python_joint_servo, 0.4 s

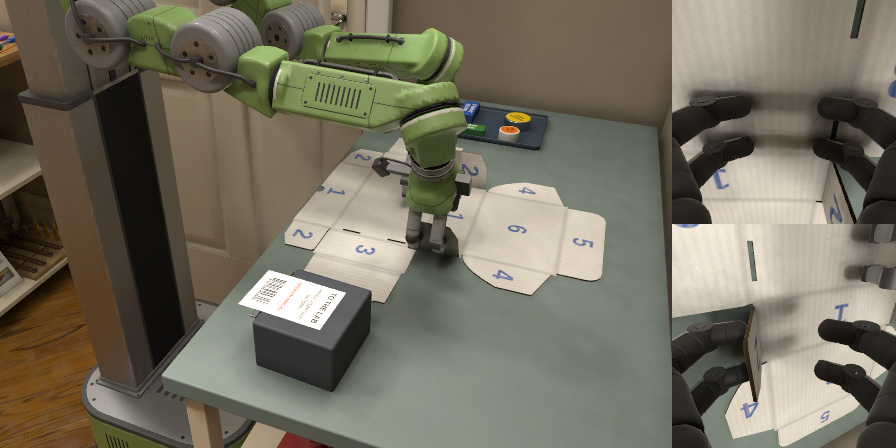R joints 1 19 55 14 60 -108 -57, 610 -104 47, 1 42 -91, 0 91 42, 49, tips 19 -33 131, 18 33 131, -18 32 131, -18 -32 131. L joints -16 9 40 50 42 -122 -33, 548 65 1, 1 0 -100, 0 100 0, 46, tips 19 31 131, 18 -31 130, -18 -32 131, -18 32 130. Torso joints 750. Base. Camera 775 -931 597, -31 77 -55, 93 38 0
right.servo_j([0.022, 0.334, 0.965, 0.249, 1.040, -1.888, -0.996])
right.gripper.move(0.049)
right.move_thumb(0.019, -0.033, 0.131)
right.move_index(0.018, 0.033, 0.131)
right.move_middle(-0.018, 0.032, 0.131)
right.move_ring(-0.018, -0.032, 0.131)
left.servo_j([-0.274, 0.159, 0.702, 0.870, 0.733, -2.129, -0.568])
left.gripper.move(0.046)
left.move_thumb(0.019, 0.031, 0.131)
left.move_index(0.018, -0.031, 0.130)
left.move_middle(-0.018, -0.032, 0.131)
left.move_ring(-0.018, 0.032, 0.130)
torso.move(0.750)
base.move(0.000, 0.000, 0.000)

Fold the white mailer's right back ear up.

right.servo_j([-0.135, 0.371, 0.932, 0.253, 0.818, -1.842, -0.861])
right.gripper.move(0.048)
right.move_thumb(0.018, -0.032, 0.131)
right.move_index(0.018, 0.032, 0.131)
left.servo_j([-0.277, 0.175, 0.660, 0.852, 0.705, -2.086, -0.587])
left.gripper.move(0.057)
left.move_thumb(0.019, 0.034, 0.132)
left.move_index(0.018, -0.039, 0.135)
left.move_middle(-0.018, -0.039, 0.134)
left.move_ring(-0.018, 0.033, 0.133)
torso.move(0.749)
